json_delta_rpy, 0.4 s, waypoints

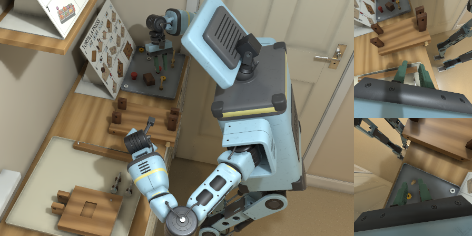R 438 -302 133, -24 29 -93, 80 60 -2, 28. L 406 167 146, -1 -67 -75, -88 36 -31, 31. Base. Camera 220 1237 1380, 5 -71 -71, -98 -18 10

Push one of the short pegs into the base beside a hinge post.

{"right": {"position": {"x": -2.7, "y": -8.1, "z": -22.6}, "rotation": {"roll": 0.6, "pitch": -1.1, "yaw": 8.3}}, "left": {"position": {"x": 47.9, "y": 61.8, "z": 48.8}, "rotation": {"roll": 8.4, "pitch": -10.3, "yaw": -15.6}}, "base": {"forward": 0.0, "left": 0.1, "turn_left": 0.0}}
